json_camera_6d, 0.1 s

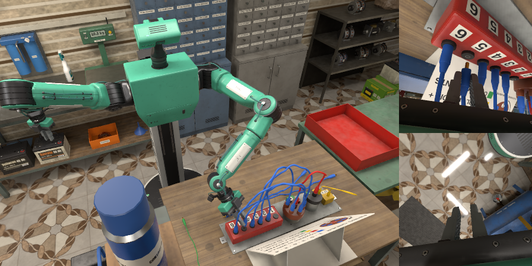R -786 26 1377, 4 76 65, 99 8 -15, 17. L 187 373 1117, 56 82 11, 64 -52 57, 15. Base. Camera 1128, -3 -76 -65
{"right": {"position": [-0.786, 0.026, 1.377], "rotation": [0.161, -0.644, 0.748, 0.986, 0.076, -0.147], "gripper": 0.017}, "left": {"position": [0.187, 0.373, 1.117], "rotation": [-0.528, 0.252, 0.811, 0.636, -0.516, 0.574], "gripper": 0.015}, "base": [0.000, 0.000, 0.000]}

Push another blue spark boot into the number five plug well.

{"right": {"position": [-0.786, 0.025, 1.377], "rotation": [0.161, -0.643, 0.748, 0.986, 0.076, -0.147], "gripper": 0.017}, "left": {"position": [0.187, 0.372, 1.117], "rotation": [-0.528, 0.251, 0.811, 0.636, -0.516, 0.574], "gripper": 0.000}, "base": [0.000, 0.000, 0.000]}
